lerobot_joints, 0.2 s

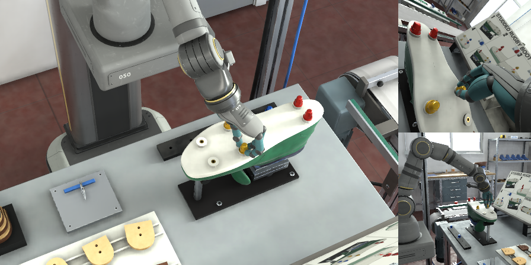R joints 2 14 3 107 33 30 -53, 527 62 197, 0 0 -100, 88 47 0, 7, tips 12 29 104, 20 46 105, 5 51 105. Torso joints 570. Base. Camera 1104 -370 1223, -51 29 -81, 44 90 5
{"j1.pos": 2.2, "j2.pos": 14.1, "j3.pos": 2.5, "j4.pos": 106.8, "j5.pos": 33.2, "j6.pos": 29.9, "j7.pos": -52.8, "grip.pos": 8, "thumb_x.pos": 12.4, "thumb_y.pos": 29.2, "thumb_z.pos": 104.0, "index_x.pos": 19.8, "index_y.pos": 45.9, "index_z.pos": 104.7, "middle_x.pos": 5.5, "middle_y.pos": 51.2, "middle_z.pos": 105.3, "t1.pos": 569.6, "forward.pos": 0.0, "left.pos": 0.0, "turn_left.pos": 0.0}

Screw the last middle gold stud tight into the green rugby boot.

{"j1.pos": -16.7, "j2.pos": 11.6, "j3.pos": -11.9, "j4.pos": 110.7, "j5.pos": 7.1, "j6.pos": 21.3, "j7.pos": -6.0, "grip.pos": 0, "thumb_x.pos": 14.2, "thumb_y.pos": 47.1, "thumb_z.pos": 97.1, "index_x.pos": 18.0, "index_y.pos": 38.9, "index_z.pos": 101.6, "middle_x.pos": 4.7, "middle_y.pos": 39.3, "middle_z.pos": 100.0, "t1.pos": 569.5, "forward.pos": -0.1, "left.pos": -0.1, "turn_left.pos": 0.0}
